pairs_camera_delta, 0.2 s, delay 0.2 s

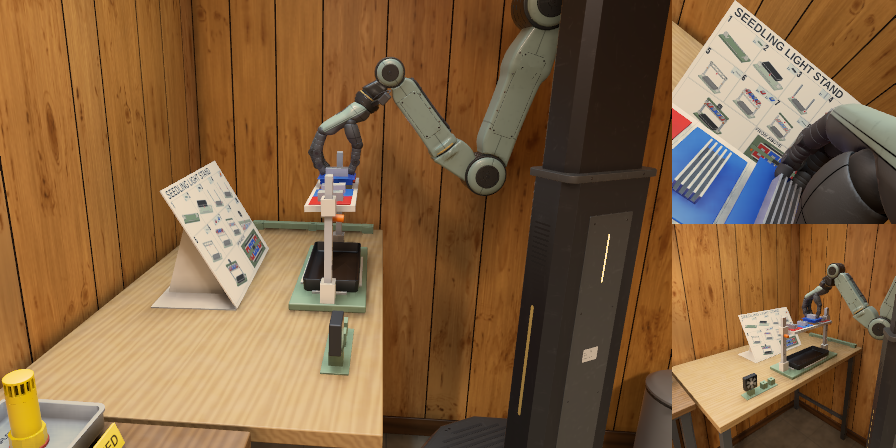R 2 -140 1290, -1 96 28, -100 -3 7, 51, tips 20 21 149, 27 91 150, 5 91 150, -17 85 146. Base. Camera 489, 1 -96 -27

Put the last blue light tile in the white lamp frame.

position x=+0 y=+0 z=+2 rotation rx=-0.4 ry=-0.1 rz=+0.3 grip=-15 thumb thumb_x=+1 thumb_y=+13 thumb_z=-2 index index_x=+0 index_y=-8 index_z=-1 middle middle_x=+0 middle_y=-5 middle_z=-1 ring ring_x=+0 ring_y=+0 ring_z=+0 | base forward=+0 left=+0 turn_left=+0.0
